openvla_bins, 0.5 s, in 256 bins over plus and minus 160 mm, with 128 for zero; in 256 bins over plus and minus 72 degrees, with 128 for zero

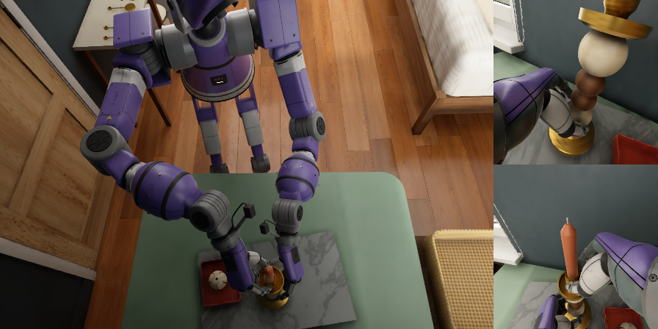R 49 263 753, 64 40 66, -8 89 -46, 12, tips 15 29 124, 15 68 125, 7 44 68, -10 40 60. L 73 343 906, -48 75 45, -63 -65 42, 29, tips 16 -16 124, 16 -76 125, 6 -45 63, -10 -43 55. Base. Camera 1828, -9 -47 -88

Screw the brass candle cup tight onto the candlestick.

129 127 128 134 169 205 0 128 133 127 129 124 127 128 129 125 128 129 126 128 128 128 128 128 128 36 129 128 128 128 128 128 128 128 128 128 128 128 128 128 128
